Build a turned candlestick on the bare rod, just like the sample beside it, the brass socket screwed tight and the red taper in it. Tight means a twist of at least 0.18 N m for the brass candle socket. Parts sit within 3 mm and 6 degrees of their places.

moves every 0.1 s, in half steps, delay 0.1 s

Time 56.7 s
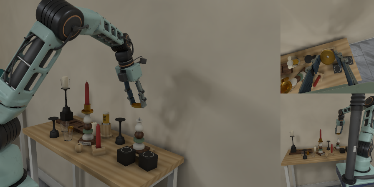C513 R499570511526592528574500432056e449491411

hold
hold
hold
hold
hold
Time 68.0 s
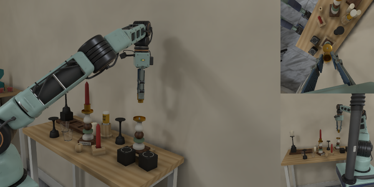C513 R502561512500600500488500599030e468514434

hold
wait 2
R497526500
R496550501
R498562501
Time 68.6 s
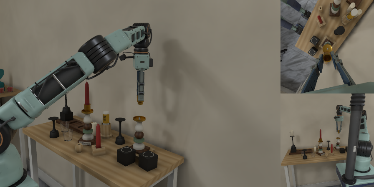C513 R501565512500600499488501599030e468514433

R497558500
R497544500
R500526500
R500512500
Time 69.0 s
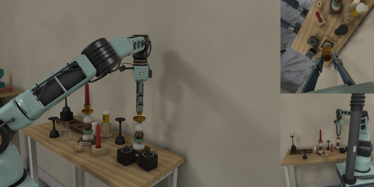C513 R501576512500600500488500599030e471516430

hold
hold
hold
R500506500
R500514500e509512499
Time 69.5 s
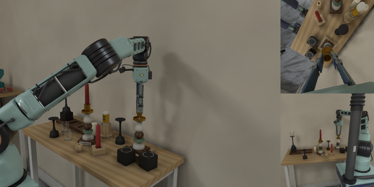C513 R501577512500600500488500599030e471516430

R500516500e510512498
R500512500e506506498
R500510500e502502499
R500512500
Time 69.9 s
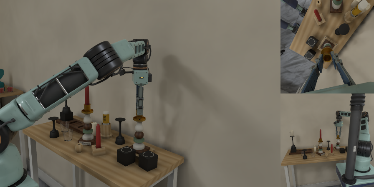C513 R501580512500600500488500599030e473518429

hold
R500506500
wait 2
R500506500500544500500
R500506500500590500500
